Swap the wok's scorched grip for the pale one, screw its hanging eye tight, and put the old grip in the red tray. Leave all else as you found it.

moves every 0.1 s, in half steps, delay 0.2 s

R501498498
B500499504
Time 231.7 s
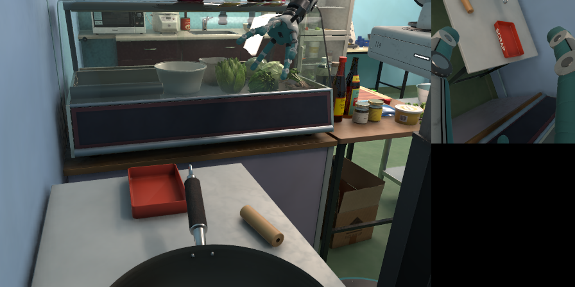C522 R540545525449560439429510569158t500410647i585472647m553573647r447573647l415472647e601424514

B500496516
B499491532
R502500501 B499487546
B499484557
B500482565
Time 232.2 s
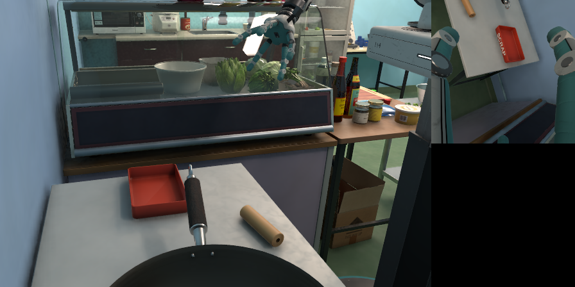C522 R535545519454560434423510563158t500410647i585472647m553573647r447573647l415472647e598424513

B500481570
B500481571
B499482567
B499483560
B500486549
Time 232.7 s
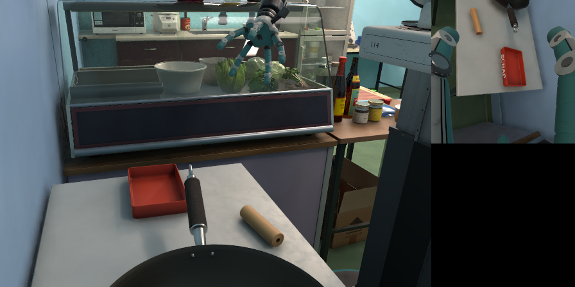C522 R524545500472560425410510542158t500410647i585472647m553573647r447573647l415472647e587424510

B500490535
B500495520
hold
hold
hold
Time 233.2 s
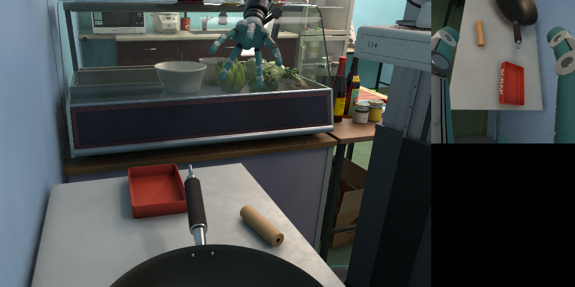C522 R521545491481560422405510531158t500410647i585472647m553573647r447573647l415472647e582423508

hold
R497506492496506489500t500501500i499501500m499499500r501499500l501501500
R491512481492512479500t500505500i495502500m497496500r503496500l505502500
R486518472490516474500t500508500i493502500m495494500r505494500l508502500
R483520469490516474500t500510500i491503500m495492500r505492500l509503500
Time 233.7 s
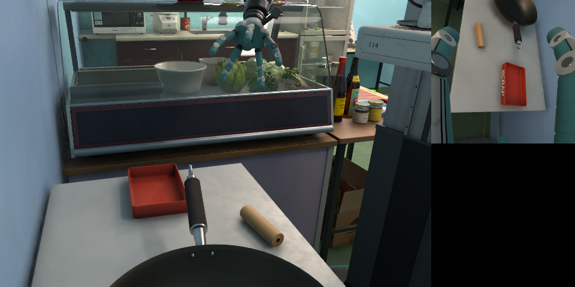C522 R520546489482559421408519535158t500412647i583473647m551571647r449571647l417473647e580425508

R481524465490514474500t500510500i491503500m494492500r506492500l509503500
R478526462488512473500t500507500i490503500m494492500r506492500l509503500
R477528459489512471500t500506500i490503500m494492500r506492500l510503500
R477530459491510472500t500505500i490503500m494491500r506491500l510503500
R477530459490510474500t500506500i490503500m494491500r506491500l510503500
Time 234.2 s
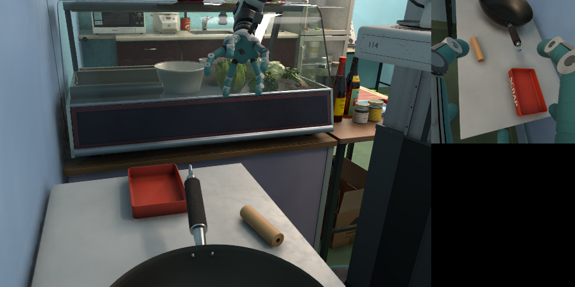C522 R515553479487555418422545543129t500426647i568478647m542558647r458558647l432478647e570432507

R478528460490510474500t500507500i490503500m494491500r506491500l510503500
R478528460491510472500t500508500i490503500m494491500r507491500l510503500
R478528460491510472500t500508500i489504500m493491500r507491500l511504500
R478528460492510474500t500508500i489504500m493491500r507491500l511504500
R478528460492510474500t500508500i489504500m493491500r507491500l511504500
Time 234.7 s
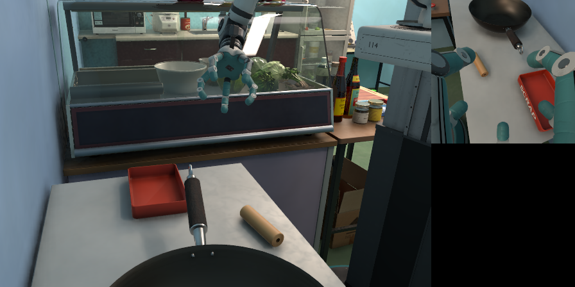C522 R508562468494550414441568544099t500438647i553483647m533545647r468545647l447483647e560442504

R479528458492508473500t500508500i489503500m493491500r507491500l511504500
R478528460492508473500t500509500i489503500m493490500r507491500l511503500
R478530460492508474500t500510500i489504500m493490500r507490500l511503500
R478528460492506474500t500511500i493503500m496495500r503495500l506502500
R478528460494506475500t500511499i494502499m496495499r503495499l506502499
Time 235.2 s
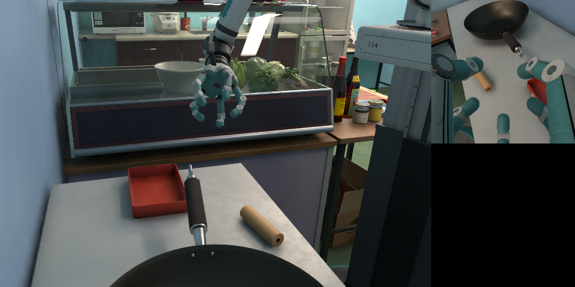C522 R502570457500545411464583542067t500451647i537488647m522531647r478531647l463488647e551453499

R478528460494506475500t500511499i495501499r503496499l505502499
R478528460494506473500t500505500i499500500m499499500r501499500l501501500
R477528459496504474500t500507498i488504496m493490496r508490496l512504496
R477528459495504476500t500501500i499500500m499499500r501499500l501500500
R478528460495504478500t500503501
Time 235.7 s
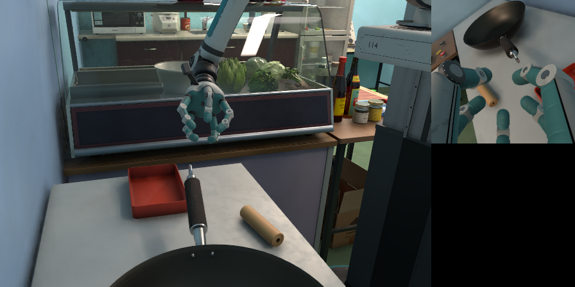C522 R495578445506539408488592538047t500465646i529491646m518525646r482525646l471491646e544467493

R481526465495504476500t500506498i493502497m496494497r504494497l507502497
R483522469495504476500t500518492i477508488m486480488r514481488l523507488
R487518475498506475500t500500501i503499501m502502501r498502501l497499501
R490514478500506476500r493509505
R494506489499504487500
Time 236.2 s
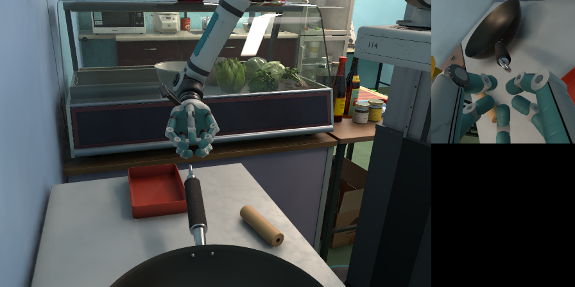C522 R490585436512533406511593535020t500477642i515495640m509513640r491513640l485495640e540480488

hold
hold
hold
hold
hold
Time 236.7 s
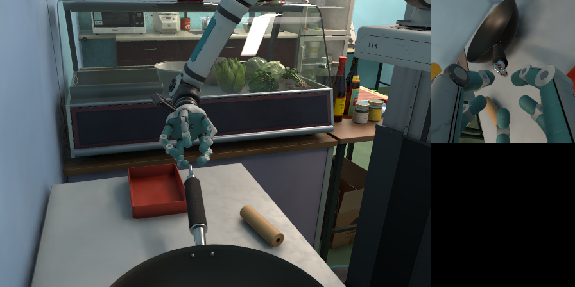C522 R489586435512533406518592534045t500469647i529490646m518524646r482525647l471490646e540482487

R504496500
hold
hold
R503498499
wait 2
R500498485503504484500
R498500471503508469500
R498502464501510463500
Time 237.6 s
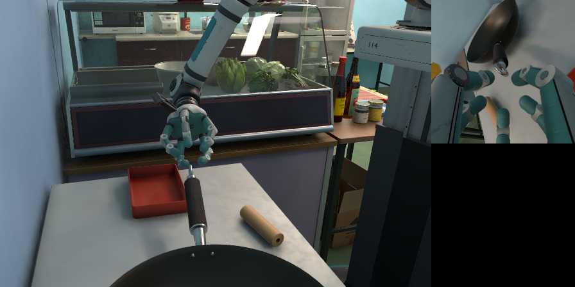C522 R489586434512533406519592534045t500469647i529490646m518524646r482525647l471490646e540481487

R501504468501510463500
R503504469503510464500
R505504469503510464500
R505506469503510464500
R506506468500510465500
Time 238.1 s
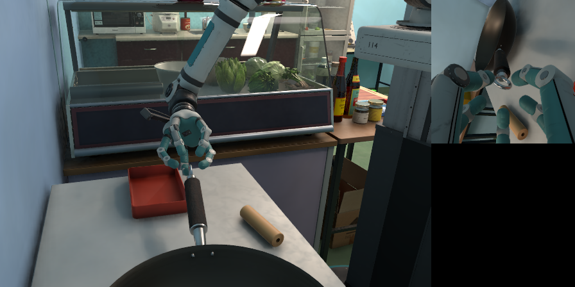C522 R489587425515531406552579534045t500469647i529490646m518524646r482525647l471490646e539485481

R507506470500512465500
R506506472503510464500
R506506472502510466500
R505506474502508470500
R506502485501504483500
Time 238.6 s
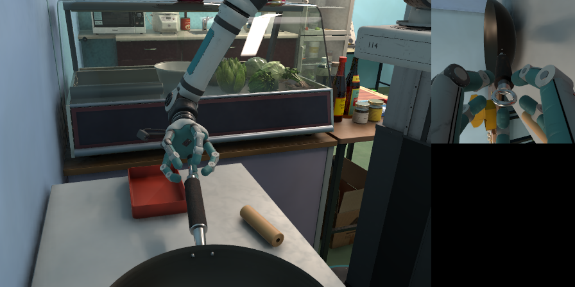C522 R490589417516527405578556529045t500469647i529490646m518524646r482525647l471490646e539488477

R502498495501502494500
hold
R502498501
Rt500503499i499500500m499499500r501499500l501500500
R503500499t500506499i496501500m497497500r503496500l504501500
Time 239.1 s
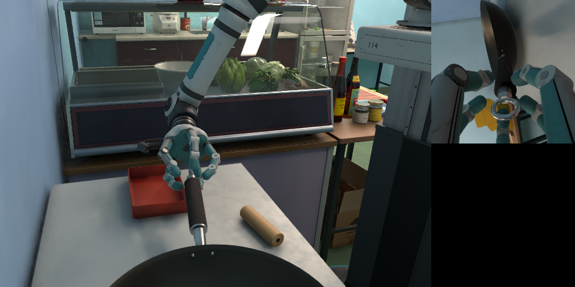C522 R490590414516526405585546527045t500469647i529490646m518524646r482525647l471490646e539489476

Rt500506500
Rt500504500i496502500m497496500r503496500l504502500
Rt500503500i496502500r502497500l504502500
Rt500503499i496502499m498496499r503496498l504502499
Rt500510496i487504494m492489494r509488493l513504494
Rt500502500i498500500m499499500r501499500l501500500
